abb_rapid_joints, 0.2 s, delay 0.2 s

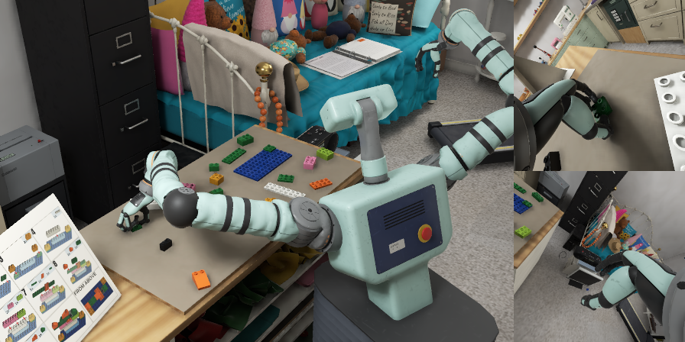R joints 70 142 -19 94 164 -101 38, 391 -429 299, 0 0 -100, 100 0 0, 50, tips 13 8 104, 20 70 105, 5 71 105. L joints 138 100 -123 101 117 -121 161, 505 526 9, 0 0 -100, 14 -99 0, 15, tips 14 -21 90, 15 -61 90, 5 -36 57. Torso joints 86. Base. Camera -897 1015 1092, 72 -46 -53, -54 -84 -1
T_ROB_R: MoveAbsJ [69.9,142.4,-19.2,94.5,164.4,-100.7,37.5], vmax, fine, tool0;
T_ROB_R: g_MoveTo 50.0;
T_ROB_R: Set_thumb [12.7,8.0,104.3];
T_ROB_R: Set_index [19.8,70.5,105.5];
T_ROB_R: Set_middle [5.2,70.8,105.1];
T_ROB_L: MoveAbsJ [138.5,100.4,-122.8,101.2,116.5,-120.7,161.1], vmax, fine, tool0;
T_ROB_L: g_MoveTo 14.9;
T_ROB_L: Set_thumb [14.1,-21.0,89.9];
T_ROB_L: Set_index [14.9,-60.7,90.4];
T_ROB_L: Set_middle [5.3,-36.4,57.3];
Set_torso [85.9];
Set_base [0.0,0.0,0.0];

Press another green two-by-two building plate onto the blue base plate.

T_ROB_R: g_MoveTo 49.7;
T_ROB_R: Set_thumb [12.8,8.5,104.6];
T_ROB_R: Set_middle [5.2,71.5,105.2];
T_ROB_L: MoveAbsJ [139.0,100.5,-122.6,101.1,117.2,-121.6,161.3], vmax, fine, tool0;
T_ROB_L: g_MoveTo 0.2;
T_ROB_L: Set_thumb [15.7,-34.7,84.8];
T_ROB_L: Set_index [17.1,-44.7,84.3];
T_ROB_L: Set_middle [5.4,-36.4,54.7];
Set_base [0.1,0.0,0.0];
